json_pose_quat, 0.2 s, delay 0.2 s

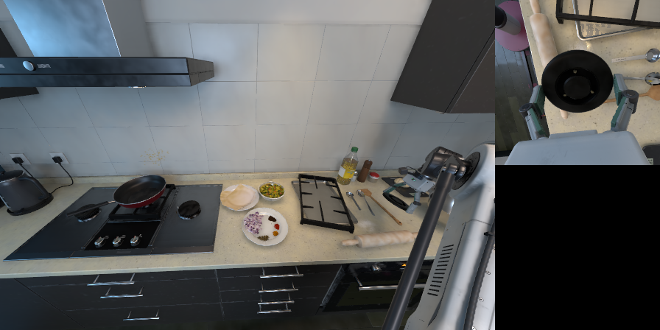R 625 -533 174, 0 34 -94, 100 0 0, 114. Base. Camera 70 196 726, 86 -3 -51, -4 -100 0
{"arm": {"position": [0.625, -0.533, 0.174], "rotation": [0.120, -0.696, -0.698, -0.120], "gripper": 0.114}, "base": [0.000, 0.000, 0.000]}

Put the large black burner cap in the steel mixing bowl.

{"arm": {"position": [0.620, -0.561, 0.175], "rotation": [0.123, -0.695, -0.697, -0.123], "gripper": 0.105}}
